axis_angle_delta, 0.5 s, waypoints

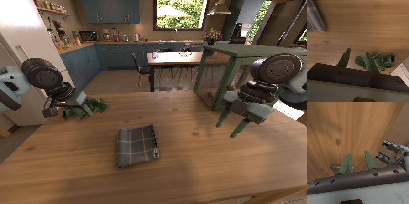R 435 -297 933, -9 24 -97, -94 -34 0, 40. L 617 243 914, 28 -7 -96, 24 97 0, 43. Base. Head -8 35. Camera 235 -12 1214, 81 -11 -57, -14 -99 0

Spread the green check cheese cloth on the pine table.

right position: 0.0 0.0 0.0
left position: 13.3 -0.3 -4.3; rotation: -0.05 -0.65 -0.76 5.8
base: 0.0 0.0 0.0
head: 0.0 0.1
